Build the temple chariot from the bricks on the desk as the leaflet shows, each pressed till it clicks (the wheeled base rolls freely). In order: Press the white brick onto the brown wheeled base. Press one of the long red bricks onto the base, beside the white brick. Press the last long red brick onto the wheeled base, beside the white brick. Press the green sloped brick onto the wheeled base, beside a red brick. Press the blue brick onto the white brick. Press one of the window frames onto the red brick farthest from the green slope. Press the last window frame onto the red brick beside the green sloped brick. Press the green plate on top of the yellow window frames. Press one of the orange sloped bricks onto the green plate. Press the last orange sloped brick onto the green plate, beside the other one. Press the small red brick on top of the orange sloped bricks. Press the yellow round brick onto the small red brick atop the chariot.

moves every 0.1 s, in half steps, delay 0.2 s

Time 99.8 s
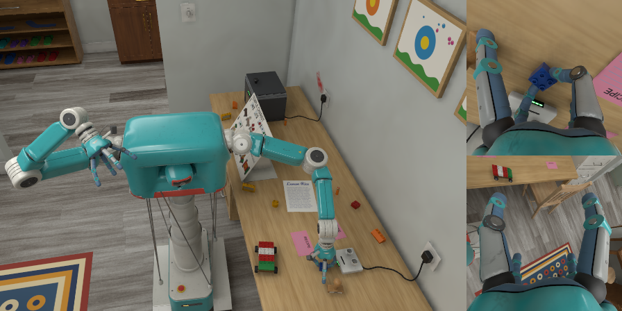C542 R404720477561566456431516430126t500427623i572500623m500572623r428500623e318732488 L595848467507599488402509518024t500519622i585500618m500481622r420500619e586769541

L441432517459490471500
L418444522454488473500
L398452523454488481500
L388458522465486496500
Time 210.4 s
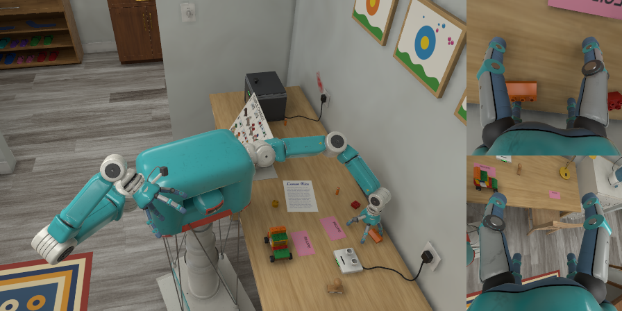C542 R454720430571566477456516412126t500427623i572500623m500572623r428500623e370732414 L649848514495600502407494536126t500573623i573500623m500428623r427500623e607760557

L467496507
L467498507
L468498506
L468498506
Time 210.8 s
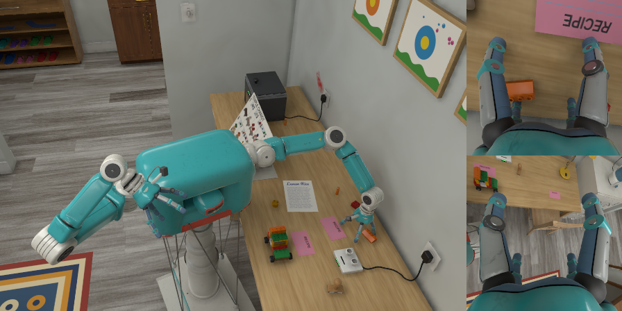C542 R454720430571566477456516412126t500427623i572500623m500572623r428500623e370732414 L642848515495600502407494536126t500573623i573500623m500428623r427500623e606755560

L466498504
L468496506
L476498504
L486496505
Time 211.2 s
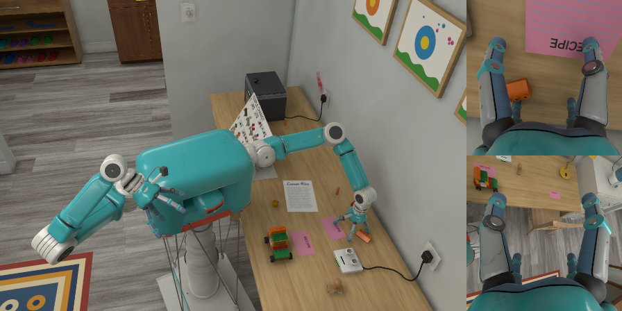C542 R454720430571566477456516412126t500427623i572500623m500572623r428500623e370732414 L635848516495600502407495536126t500573623i573500623m500428623r427500623e605752563

L498486503
L506472499
L506454499
L503442500
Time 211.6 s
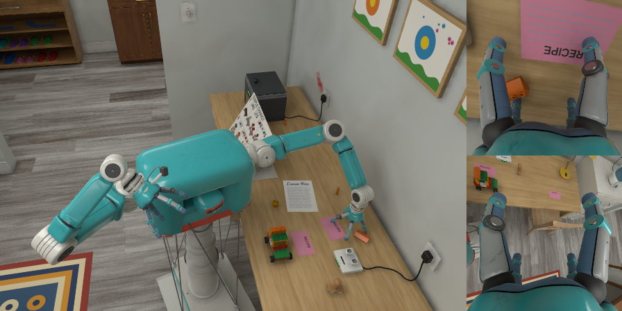C542 R454720430571566477456516412126t500427623i572500623m500572623r428500623e370732414 L633846516495600502407494536126t500573623i573500623m500428623r427500623e605749564

L500460500
L499486502
hold
hold
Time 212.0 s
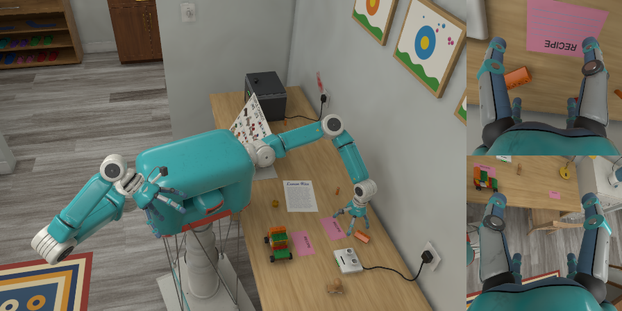C542 R454720430571566477456516412126t500427623i572500623m500572623r428500623e370732414 L634838516495600502407495536126t500573623i573500623m500428623r427500623e603743565

L522492484498518499500t500496500i496500500m500504500r505500500
L544488466498538496500t500488500i488500500m500512500r512500500
L553490458496546495500i488500500e513530470
L552496459496544495500t500491499i489500499m500510499r510500499e512532469
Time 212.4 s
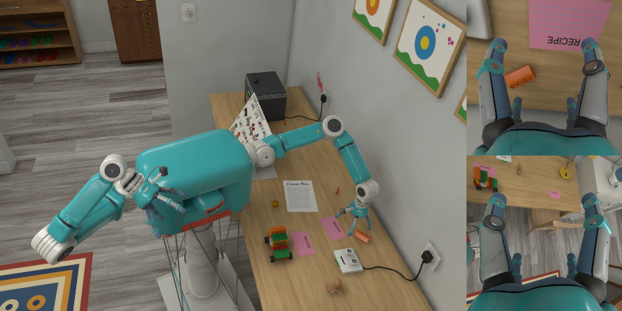C542 R454720430571566477456516412126t500427623i572500623m500572623r428500623e370732414 L637837514496600502411495545126t500570624i570500623m500431624r430500624e604744564

L536512470496530495500t500494499i489500499m500510499r510500499
L517532488498516496500t500494500i488500500m500511500r511500500
L508524496t500494500i494500500m500505500r505500500
Lt500493500i495500500m500505500r505500500
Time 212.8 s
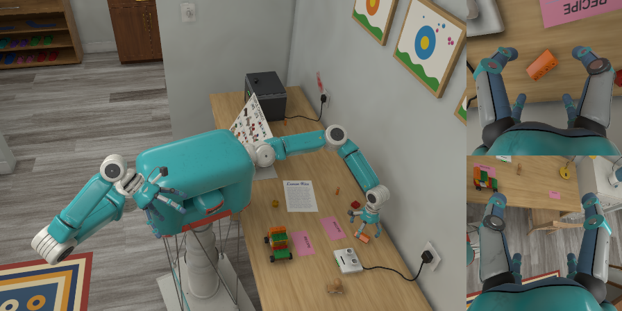C542 R454720430571566477456516412126t500427623i572500623m500572623r428500623e370732414 L646838507499600500425499567102t500559623i556500623m500443623r443500623e607752558

Lt500493500m500504500r504500500
Li484500499m500515499r516500499
L499498502t500501500i499500500m500502500r502500500
Lt500498500i496500500m500505500r505500500
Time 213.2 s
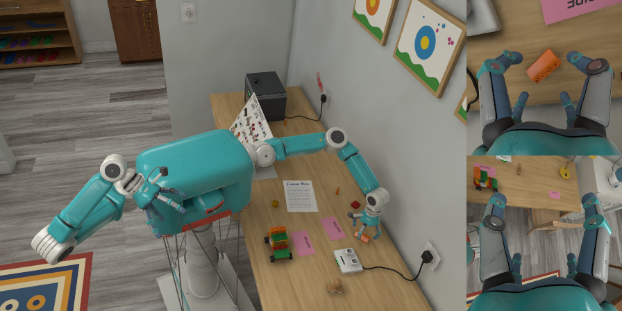C542 R454720430571566477456516412126t500427623i572500623m500572623r428500623e370732414 L647841506500600500427500569084t500549623i548500623m500452623r451500623e607755557

Lt500499500i506500500m500495500r495500500
Lr496500500
Li504500500
hold
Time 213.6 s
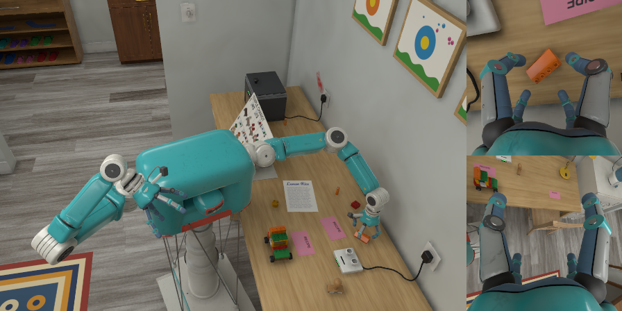C542 R454720430571566477456516412126t500427623i572500623m500572623r428500623e370732414 L647841506500600500427500569079t500548623i545500623m500456623r455500623e607755557

hold
L496508502
L496522502
L499528502
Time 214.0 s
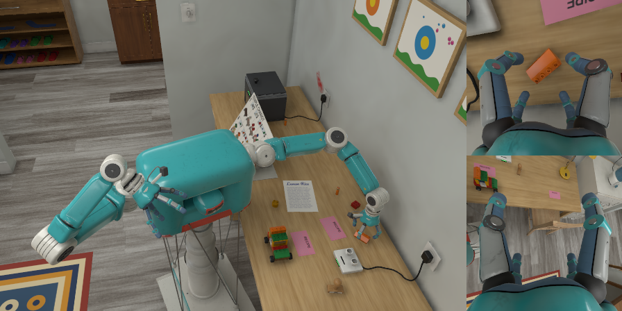C542 R454720430571566477456516412126t500427623i572500623m500572623r428500623e370732414 L647841506500600500427500569082t500548623i547500623m500453623r453500623e607755557

L499526502
L499520502
L502512501
hold
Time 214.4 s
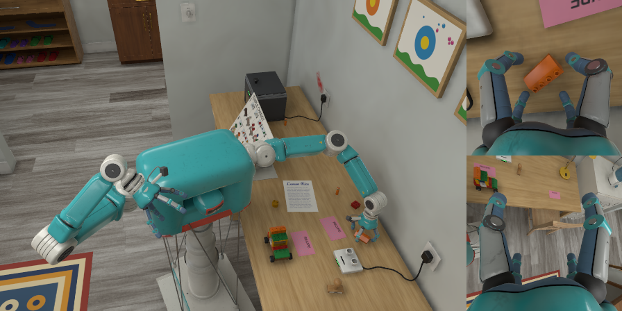C542 R454720430571566477456516412126t500427623i572500623m500572623r428500623e370732414 L646847506500600500427500569082t500548623i547500623m500453623r453500623e607758556

hold
hold
hold
Lt500496500i495500500m500504500r504500500
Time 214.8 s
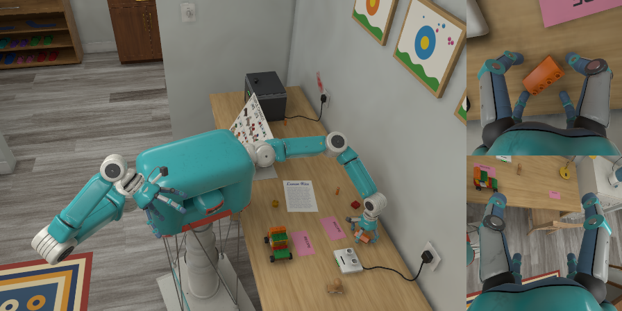C542 R454720430571566477456516412126t500427623i572500623m500572623r428500623e370732414 L646849506500600500427500569082t500548623i547500623m500453623r453500623e607759556

Lt500495500m500505500r505500500
Lt500495500i495500500m500505500r505500500
L499498502t500495500i495500500m500505500r505500500
Lt500495500i495500500m500505500r505500500
Lt500495500i495500500m500505500r505500500
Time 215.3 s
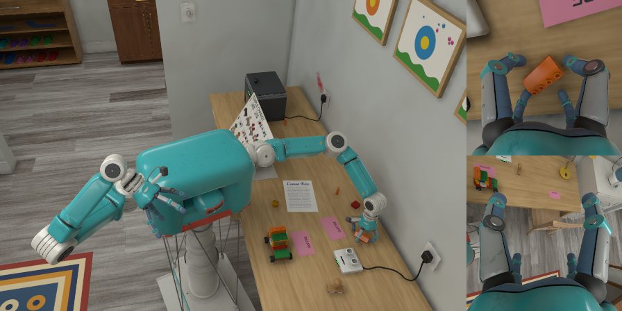C542 R454720430571566477456516412126t500427623i572500623m500572623r428500623e370732414 L646849506500600500427500569073t500544623i543500623m500457623r457500623e607759556

Lt500495500i495500500m500505500r505500500
Lt500495500i495500500m500505500r505500500
Lt500497500i495500500m500501500r505500500
Lt500500499i495500500r505500500
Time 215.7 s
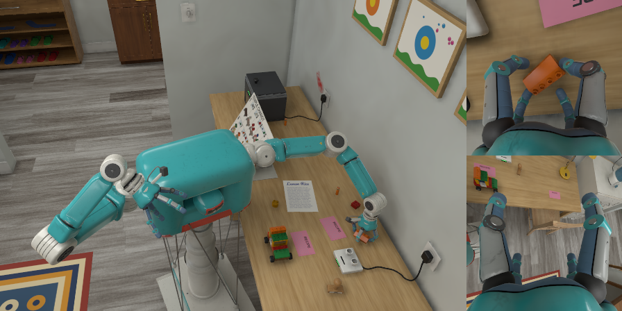C542 R454720430571566477456516412126t500427623i572500623m500572623r428500623e370732414 L646849506500600500427500569062t500538623i538500623m500462623r462500623e607759556

Li495500500r505500500
Li495500500r505500500
Li496500500r505500500
Lt500500501i495500500r505500500
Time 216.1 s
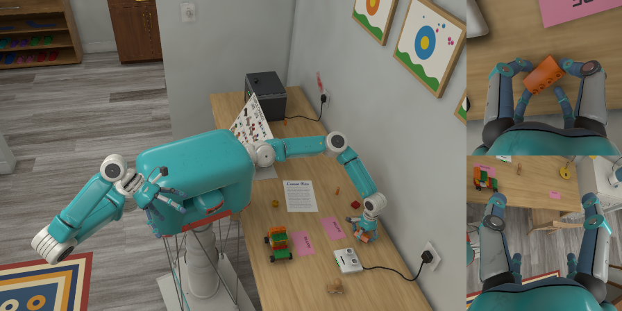C542 R454720430571566477456516412126t500427623i572500623m500572623r428500623e370732414 L646849506500600500427500569062t500538623i531500623m500462623r468500623e607759556

Li496500500r505500500
Li496500500r505500500
Li495500500r505500500
Lr505500500
